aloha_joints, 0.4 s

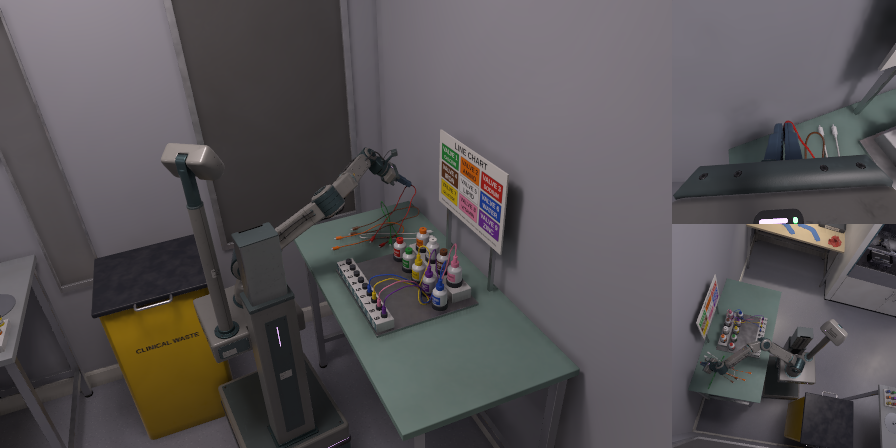R joints -69 -57 -107 70 -102 67 78, 136 -756 200, -26 -73 -63, -93 37 -5, 3. Torso joints 426. Base. Camera -1606 340 1295, 78 -34 -53, -44 -89 -9
[-1.199, -0.997, -1.860, 1.222, -1.774, 1.177, 1.353, 0.02, 0.426, 0.000, 0.000, 0.000]

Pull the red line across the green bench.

[-1.175, -0.880, -1.820, 1.200, -1.814, 1.155, 1.412, 0.00, 0.426, 0.000, 0.000, 0.000]
